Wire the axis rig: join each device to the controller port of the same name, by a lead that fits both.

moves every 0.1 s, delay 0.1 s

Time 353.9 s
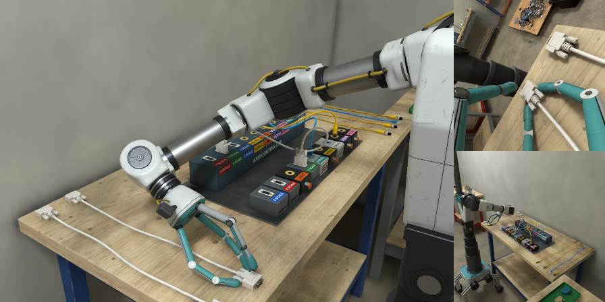C524 R511624399569553451456585531037t500471700i521509700m479509700e537561475

Ri487501498m512501498
hold
Ri488500498m512499498
hold
hold
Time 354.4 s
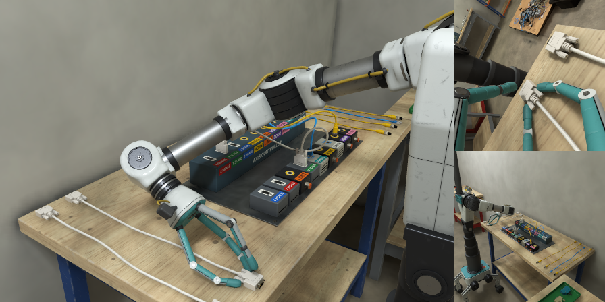C524 R511624399569553451456585530036t500471700i520509701m480508701e537561475

hold
R501494499501500501500
R501487499e499489506
R501477498502500503500
R501471498503500504500
R501471498503500504500
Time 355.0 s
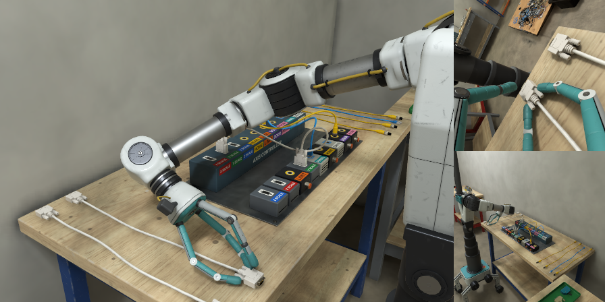C524 R511621399569554452455584531037t500471700i520510701m480509701e537559477

R501475498503500503500
R501483498
R501490498501500501500
hold
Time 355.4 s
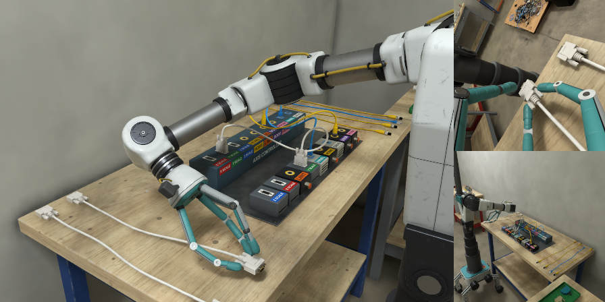C524 R511614399566559453452581534037t500471700i520510701m480509701e537553480

hold
hold
R502495503502503502500
R504490507504506505500
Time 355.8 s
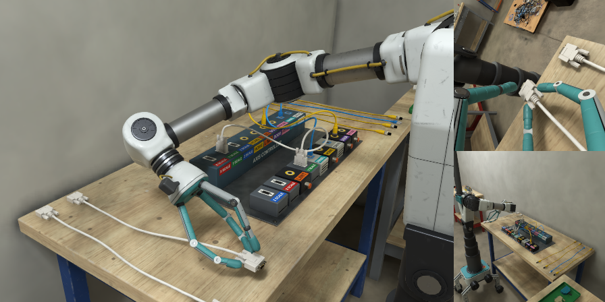C524 R511613399566559454452581534037t500471700i520510701m480509701e537553480

R509481515508512509500
R513473522511517513500
R516466526514521516500
R518463528517523517500
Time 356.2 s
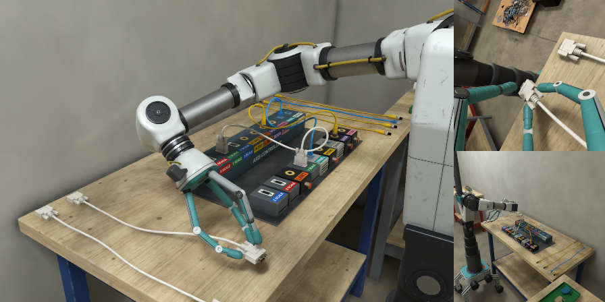C524 R513609403557567452450574544036t500471700i520510701m480509701e544548490

R518463527518524516500
R517463526520525514500e547446537
R516463526521525513500e542444528
R516464525522525511500e536444520
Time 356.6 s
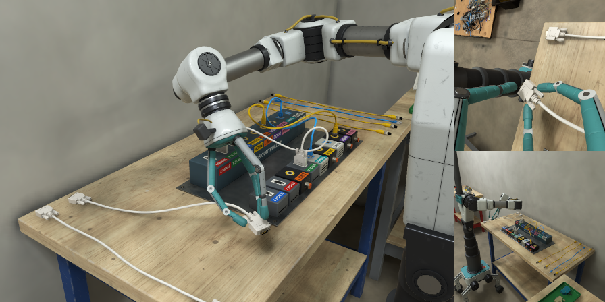C524 R516599412531584455453555569036t500471700i520510701m480509701e559533505

R515464525522524510500e530445514
R514465525523524508500e526445508
R512465525524524506500
R512466524524525505500
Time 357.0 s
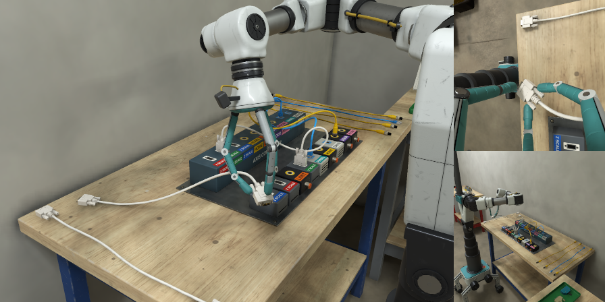C524 R520589422510595471469531590036t500471700i520510701m480509701e569515510

R511467524525525503500
R510469525525525502500
R510475528526525500500
R510483532526525498500
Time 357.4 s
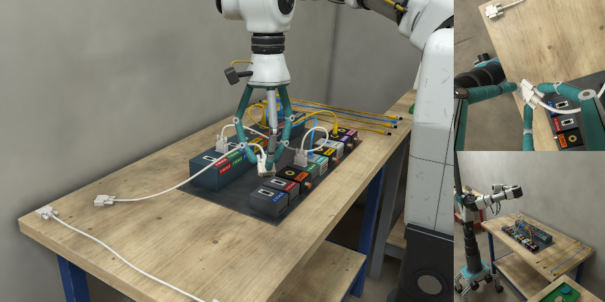C524 R523579431501600495494505600036t500471700i520510701m480509701e571498507

R511494537525525496500e493469484
R511503542525524495500
R512510545525524494500
R512513547524524492500
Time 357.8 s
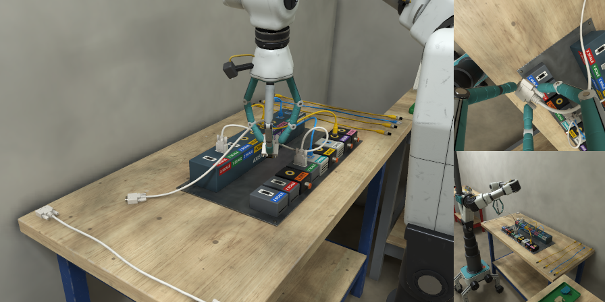C524 R526576444507598521520478596036t500471700i520510701m480509701e569488502

R512516546523524491500
R510519545521522490500
R509528538517518491500
R507536530512513494500e485518499
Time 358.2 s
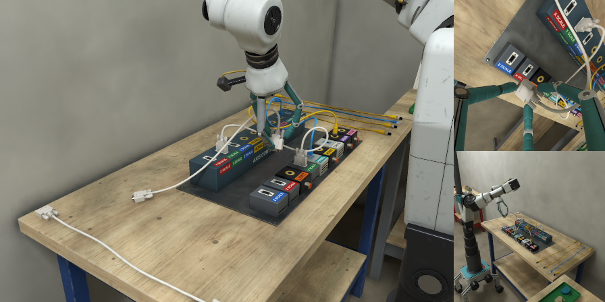C524 R531581461523589540539454579036t500471700i520510701m480509701e564487499

R506545521508507496500
R505549513
R504547507
R502540504
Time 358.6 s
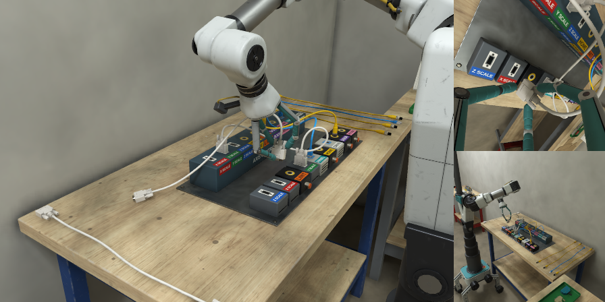C524 R534593470534582546545443569036t500471700i520510701m480509701e558493498

R501529501500500501500
R501519500
R500510499
hold
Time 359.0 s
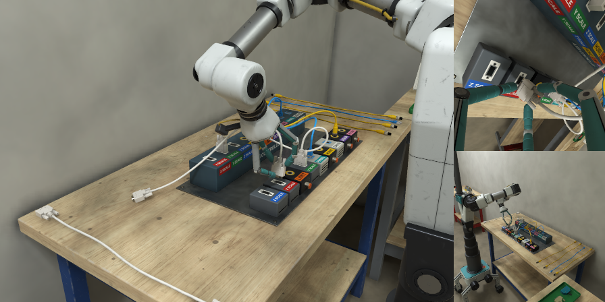C524 R534604471533582547545443569036t500471700i520510701m480509701e556500499

hold
hold
hold
R500500498503500499500
R500501497506500497500
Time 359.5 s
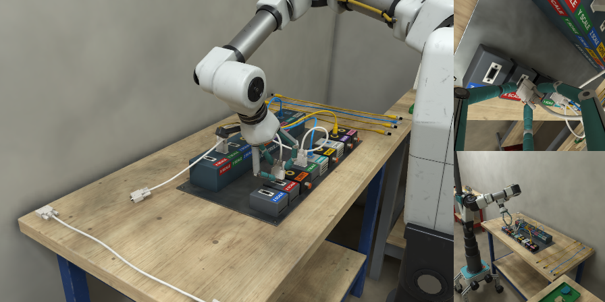C524 R534605471533582546545443569036t500471700i520510701m480509701e555501499

R499503496510500494500
R499504495513500493500
R499505496513500492500
R500505496512500493500
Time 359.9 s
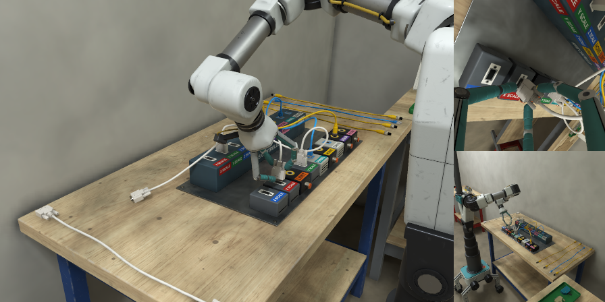C524 R534606471537576553542435564036t500471700i520510701m480509701e549502494

R500505497509500495500
R500504498
hold
hold
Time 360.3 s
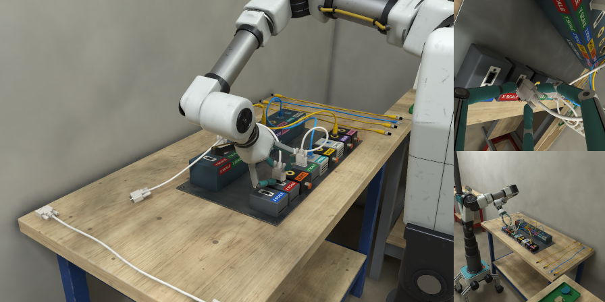C524 R534607471541568560538427557036t500471700i520510701m480509701e541506488

hold
hold
R500501498
R500503499500501500500
R500504499
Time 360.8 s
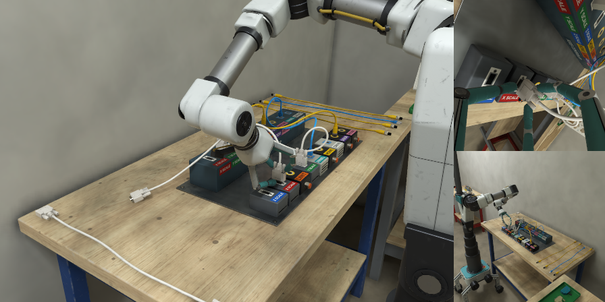C524 R534608471542567561537426556036t500471700i520510701m480509701e541506488

R500503499
R500502498
hold
hold
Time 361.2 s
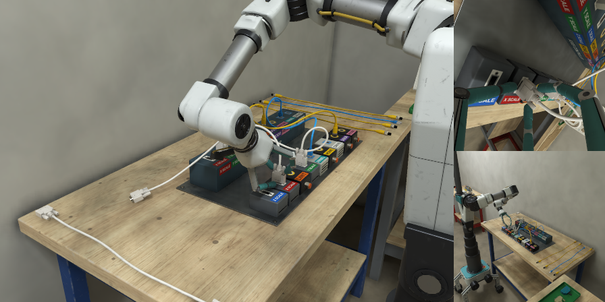C524 R534609471542567561538426556036t500471700i520510701m480509701e541507488

hold
R501500499499500501500
R501500499498500502500
R501499500493500505500
R501498501488500508500e528488523
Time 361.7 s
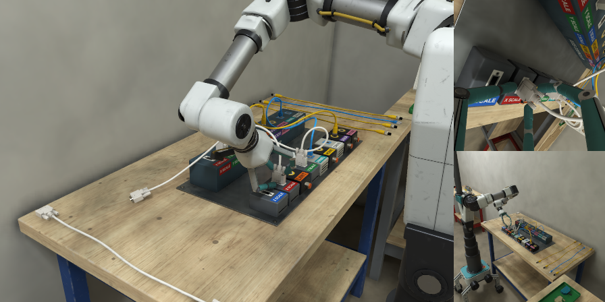C524 R534609471542568560538427556036t500471700i520510701m480510701e541507488

R502496502483500511500
R503495502480500513500
R504495503479500515500
R504495503479500515500
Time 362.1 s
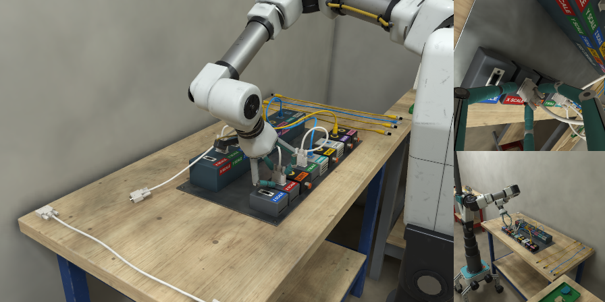C524 R534609471535580549545440566037t500471700i520512701m480511701e551503497

R504496504478500515500
R504497504478500515500
R504497504478500515500
R504498504478500515500
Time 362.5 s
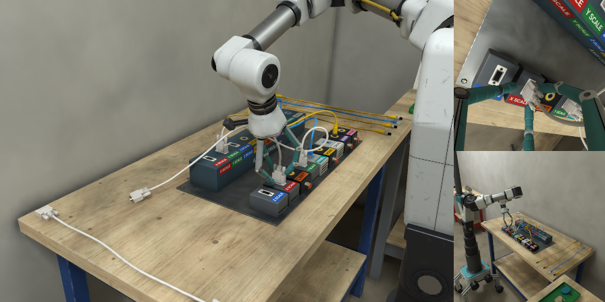C524 R534608471521593530553464577037t500471700i520512701m480511701e572502509

R504499504479500515500
R504500504481500514500
R503502502486500510500
R502504501491500506500
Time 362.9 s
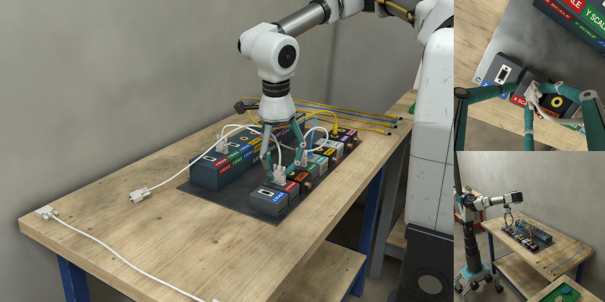C524 R534608471506600508556490582037t500471700i520512701m480511701e596507517

R501505499495500503500
hold
hold
R500502498
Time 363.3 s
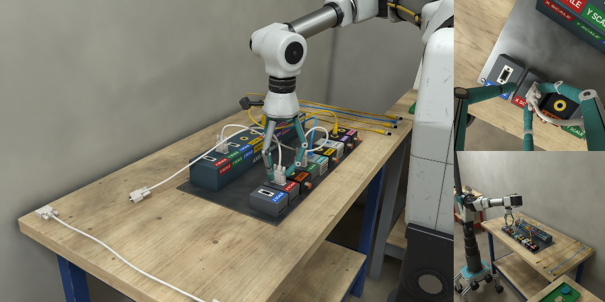C524 R534608471500600500557499582037t500471700i520511701m479510701e604510518

hold
hold
Rt500501500i505504498m496505498
Ri506505498m495506498
Rm495506498
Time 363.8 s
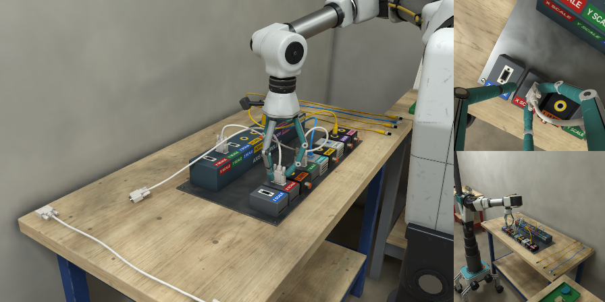C524 R534608471500600500557500582038t500471700i520511701m479510701e604510518

Rm498502500
Ri499499501m500499501
hold
hold
hold
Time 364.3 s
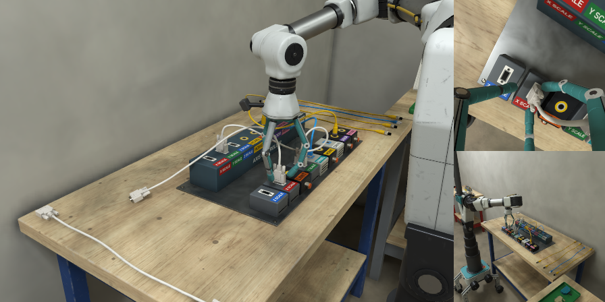C524 R534609471500600500557500582045t500471700i525515700m475515700e604510518

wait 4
R500498499
R501494499
R501490500e508495500
R502485500
R502483501500501500500
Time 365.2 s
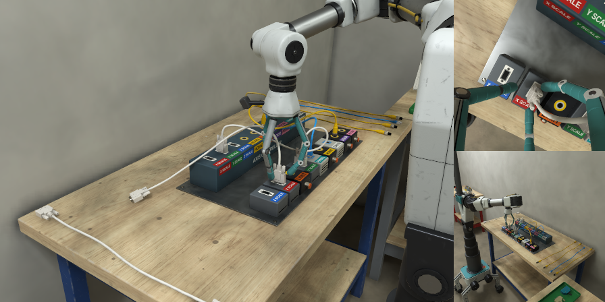C524 R534607471500600500557500582044t500471700i524514700m475515700e605510518

R502484501
R502488501
R501493499
hold
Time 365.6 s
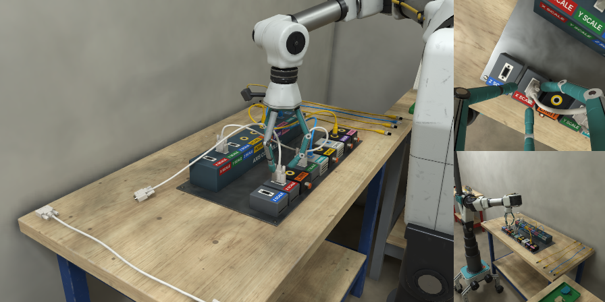C524 R535603472500600500557500582044t500471700i524514700m475515700e607508518

hold
R500498499
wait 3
R500499500t500503500i497498500m503498500
R500498502t500509500i492496500m508495500
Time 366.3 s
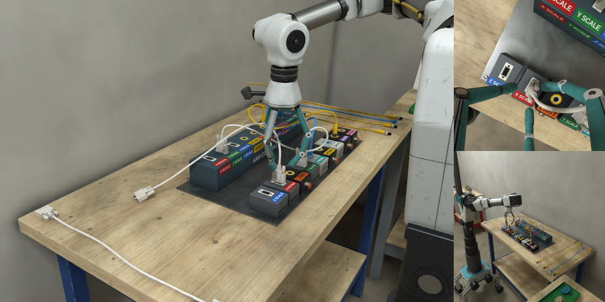C524 R535603472500600500557500582044t500471700i524514700m475515700e607507518

Rt500512500i489494500m511494500
Rt500512500i489494500m511494500
Rt500502499i498499499m502499499
Rt500512496i485492494m515491494
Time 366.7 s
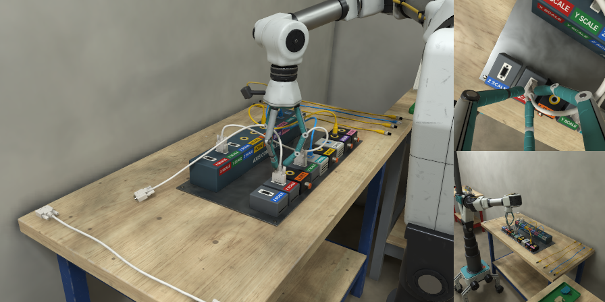C524 R535602473500600500557500582016t500486700i512507700m487507700e608507518

Rt500503500i497499500m502498500
Ri499499502m501499502
Rt500501500i496498499m505499499
Rt500518493i476487489m524487489
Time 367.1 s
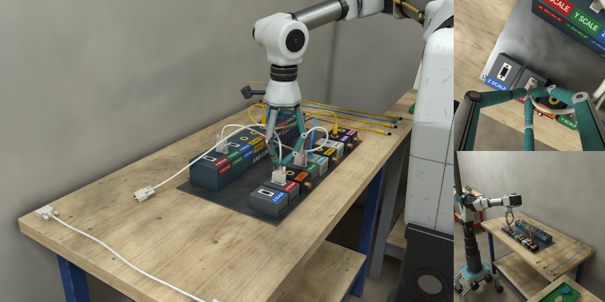C524 R535602473500600500557500582008t500489699i509505699m491505699e608507518

Rt500502500i496498499m504498499
Rt500509497i483492493m517492493
Rt500508497i484492493m516493493
Rt500507497i486494494m514494494
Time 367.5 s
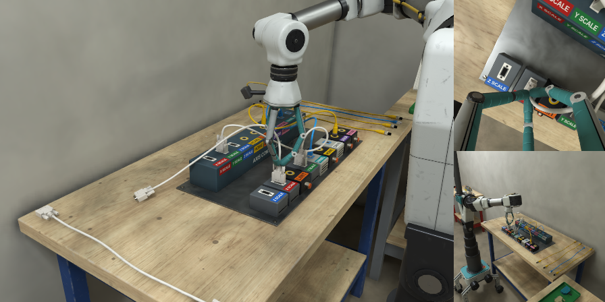C524 R535602473500600500557500582000t500495697i507502698m493502698e608507518

Rt500505499i488495496m512495496
Rt500503499i490496496m510496496
R500500498i490496497m509496497
R500501497t500502500i492497498m508497498
R500502497t500501500i494498498m506498498
R500504496t500500501i495499498m505499498
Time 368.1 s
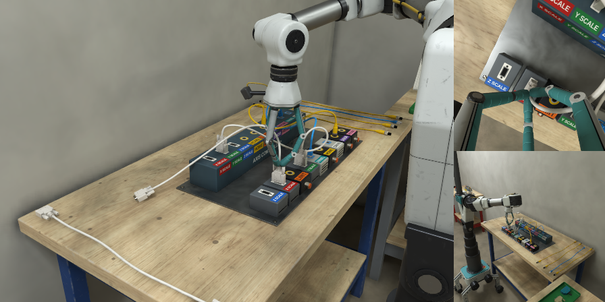C524 R535603473500600500557500582001t500494698i507502699m493502699e607507518

R500506497i495499499m505499499
R500509497t500499500i496499499m504500499
R500511497t500497501i501502501m499502501
R501513497i501503501m499502501
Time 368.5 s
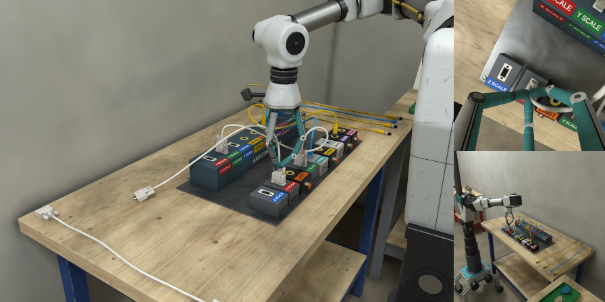C524 R535604472500600500557500582002t500493699i507503699m493503698e607508518

R501514498500500500500m499503502
R501515499i501503502
Rm498502503
Ri501502503
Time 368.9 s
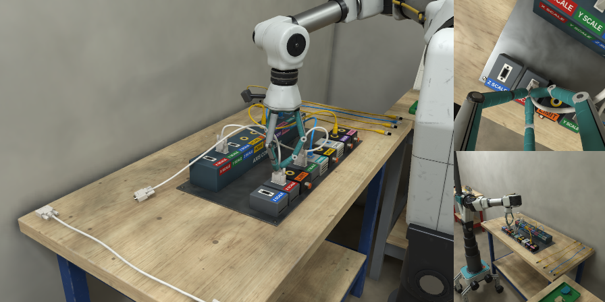C524 R535604472499600501557500582005t500491700i508504698m493505698e606508518

hold
Ri502502504m498502504
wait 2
R501511498t500493500i509507504m491506505
R501507498t500487500i516510504m484510504
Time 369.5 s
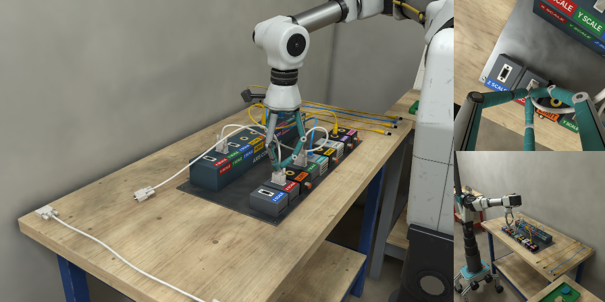C524 R534604472499600501557500582005t500490700i508504698m492505698e606508518

R501505498i519512504m481511504
R501502499i520512505m479511505
Ri520511505m479510505
R502502500i517509504m482509504
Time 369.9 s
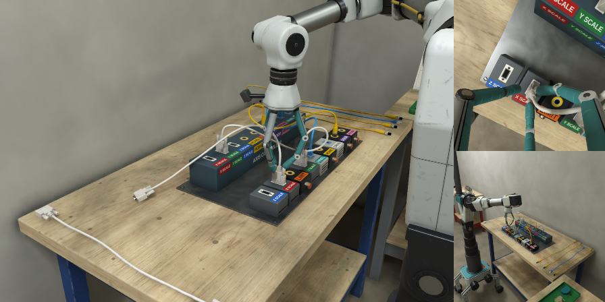C524 R534604472500600500557500582032t500478700i522514701m484510699e606508518

Ri496497498
R501497499i490494497m501499499
R501490498i491494498m510494498e505495499
R500484498i496497499m511494498e507491499
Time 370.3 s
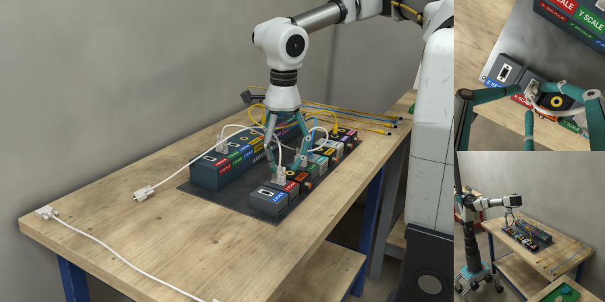C524 R535604472500600500557500582041t500478700i522513700m472516701e607509518

R501483498e508491499
R501484498e507495499
R501488498
Ri499500500
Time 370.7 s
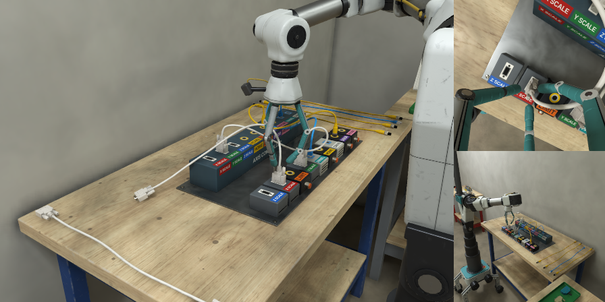C524 R535600472500600500557500582033t500478700i520511700m480512700e608506518

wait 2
R500499499
hold
Rt500498500i502501500m499501500
Rt500492500i508504500m494503500
R501498498t500487500i514508499m489506499
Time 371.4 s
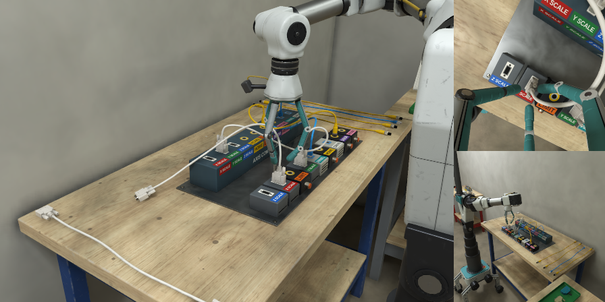C524 R535599472500600500557500582033t500477700i519511700m480512700e608506517

R501495498t500484499i516509499m486508499
R501490498t500484500i514508500m486508500
R500482498
R501474498500498500500i505503500
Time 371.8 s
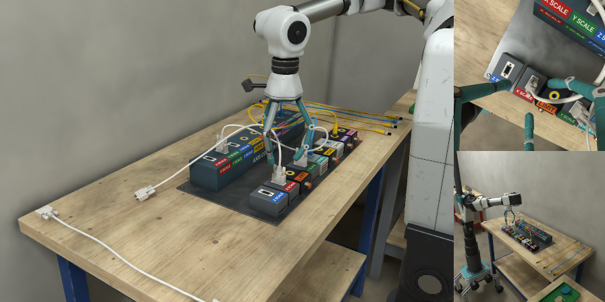C524 R535598472500600500557500582070t500458699i537521699m465520700e608505517

R501470498500491500500i502502500
R502470497500482500500i502502500
R503472497500473500500
R503474497499467500500i499500500e511495499
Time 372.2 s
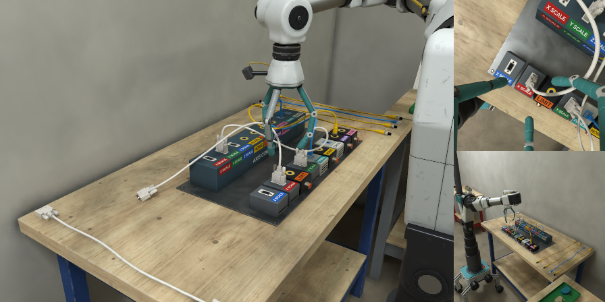C524 R535590472500600500551500586080t500454700i541524699m460523700e610503517

R503475498499463500500
R503475498499462500500
R504475498499462500500i499499500
R504476498499462500500
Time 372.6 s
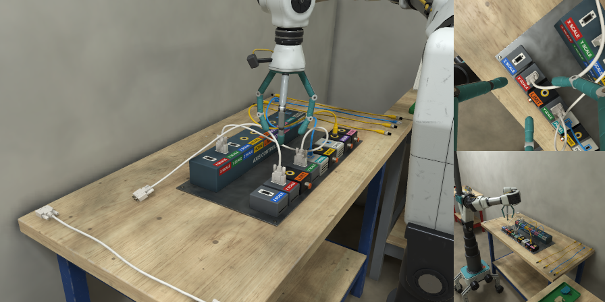C524 R536582471500600499516501599080t500454700i541524699m460523700e612501516

R504476499499462500500e509499499
R504476499499462500500e507497498
R503475500500462500500e508496499
R503475500500462500500e505496498
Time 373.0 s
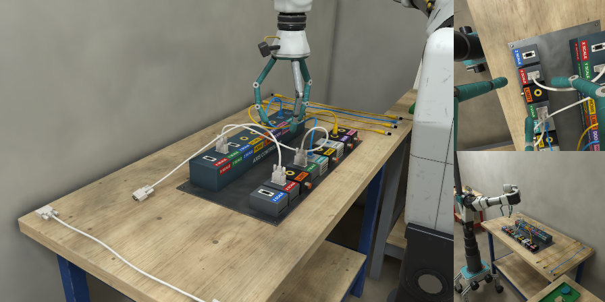C524 R537575471500600498476502597080t500454700i540523699m460523700e614500516

R503475500500462499500
R503473500499464499500
R502465500499471499500
R501457500500480499500
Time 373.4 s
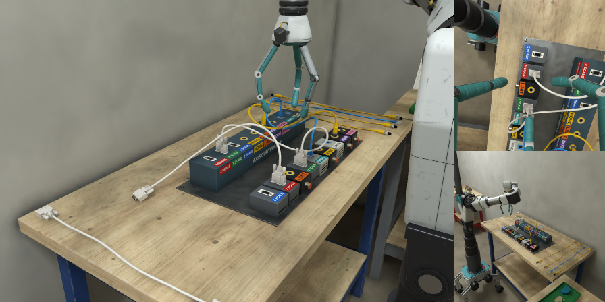C524 R538567472502600498439503579080t500454700i540523699m460523700e615499516

R501454499500489500500
R500459498e501486495
R500472498
R500484498
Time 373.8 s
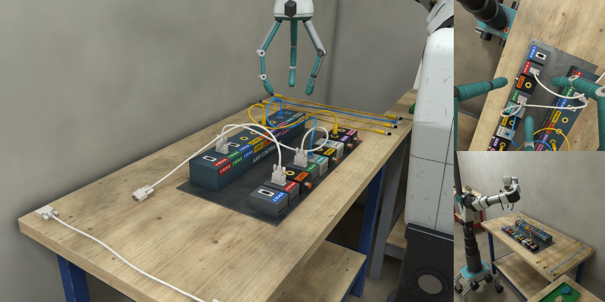C524 R539554472502600497426503567080t500454700i540523699m460523700e614495515

hold
hold
hold
hold
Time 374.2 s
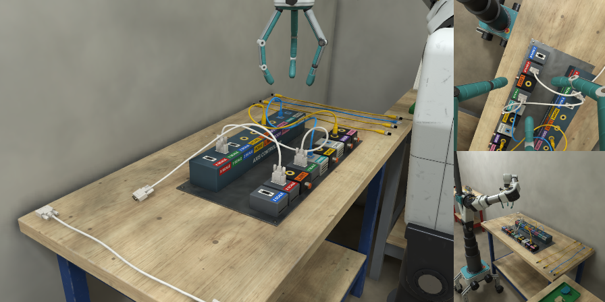C524 R539551472502600497426503567080t500454700i540523699m460523700e614493514

hold
R491499500499504499500t500503500i498499500m503499500
R478499501498509498500t500509500i493496500m507496500
R457499504496517496500t500512500i490494500m511494500
R438498507493524494500t500512500i490494500m511494500e449493495
R424498510491529493500t500506500i496498500m505497500e439494492
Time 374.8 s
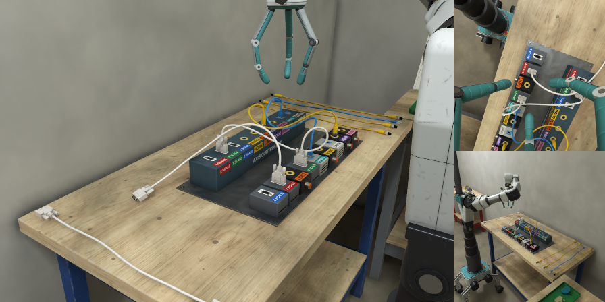C524 R533551473504600495431506573064t500462700i534520699m467519700e609492514

R416499511490533494500t500504500i496498500m503498500e435497489
R414499512490534495500t500504499i495497499m505497499e436501487
R414500512489535496500t500509498i489494498m511493497e438505485
R417502512488535497500t500499500i499499500m499500500
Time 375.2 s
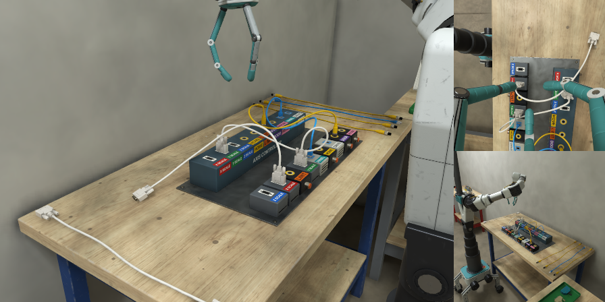C524 R509550476508598483459519589047t500471700i527516699m474515700e589490510

R422509512488535499500m496502501
R434525511488535500500t500496501
R447542510488535501500
R460560509488536503500
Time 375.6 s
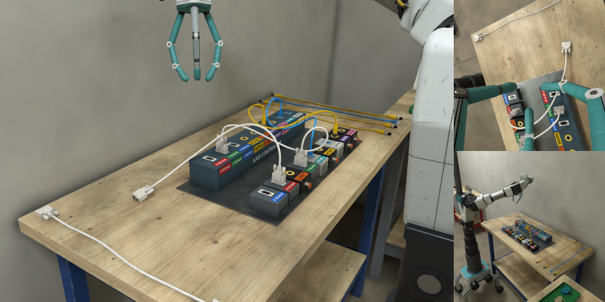C524 R484553479502595468495532594046t500470700i525514699m475514700e571495506

R468572508488536504500e509546516
R473578506488536505500e517548518
R476580505488535506500e519550517
R479578502489534507500e523547515
